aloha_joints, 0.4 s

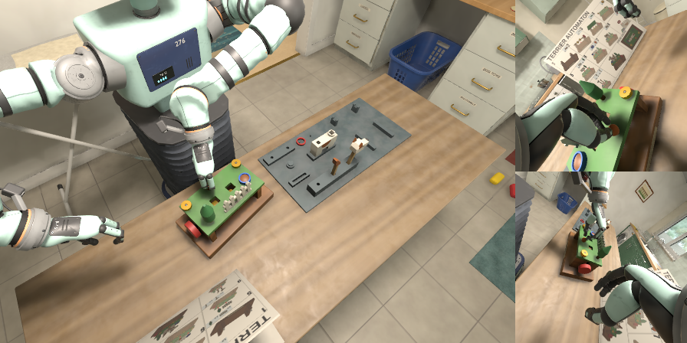R joints 45 109 -37 104 156 -70 -33, 428 -392 189, 0 0 -100, 53 85 0, 29, tips 12 18 104, 20 60 105, 5 60 105. L joints 118 20 -91 99 90 -75 109, 432 -149 135, -1 0 -100, -90 43 1, 2, tips 13 -32 103, 20 -48 105, 5 -45 104. Torso joints 230. Base. Camera 767 -285 699, -40 37 -84, 69 73 -1
[2.061, 0.357, -1.591, 1.720, 1.564, -1.304, 1.898, 0.02, 0.013, -0.032, 0.103, 0.020, -0.048, 0.105, 0.005, -0.045, 0.104, 0.785, 1.906, -0.653, 1.814, 2.729, -1.230, -0.584, 0.36, 0.012, 0.018, 0.104, 0.020, 0.060, 0.105, 0.005, 0.060, 0.105, 0.230, 0.000, 0.000, 0.000]

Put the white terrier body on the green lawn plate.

[2.061, 0.357, -1.591, 1.719, 1.563, -1.304, 1.898, 0.00, 0.013, -0.036, 0.105, 0.020, -0.042, 0.106, 0.005, -0.041, 0.105, 0.784, 1.906, -0.653, 1.814, 2.729, -1.230, -0.584, 0.36, 0.012, 0.018, 0.104, 0.020, 0.060, 0.105, 0.005, 0.060, 0.105, 0.230, 0.000, 0.000, 0.000]
